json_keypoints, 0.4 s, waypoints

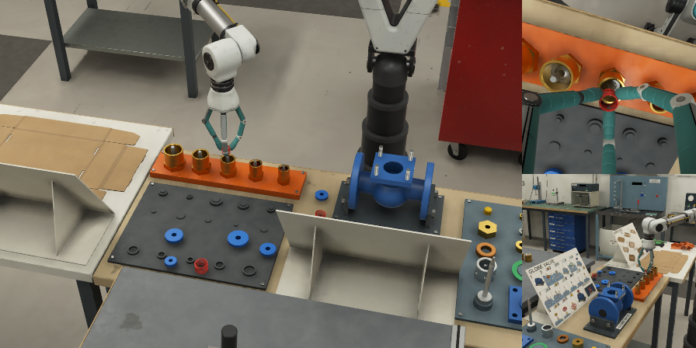R 382 -402 101, 0 0 -100, 27 96 0, 18, tips 0 -15 198, 13 7 199, -14 8 199. Base. Camera 2001 115 1445, -74 -19 -65, -24 97 -2
{"arm": {"points": [382.4, -401.9, 220.8, 377.5, -420.4, 100.8, 387.5, -383.9, 100.8], "thumb": [0.0, -15.2, 198.1], "index": [12.9, 7.5, 198.6], "middle": [-13.7, 7.9, 198.8]}, "base": [0.0, 0.0, 0.000]}

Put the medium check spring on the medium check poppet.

{"arm": {"points": [381.4, -400.1, 215.4, 378.3, -411.4, 95.4, 384.4, -389.1, 95.3], "thumb": [0.0, -1.2, 193.2], "index": [-5.5, -3.3, 190.7], "middle": [6.1, -5.2, 189.9]}, "base": [0.1, -0.2, 0.000]}
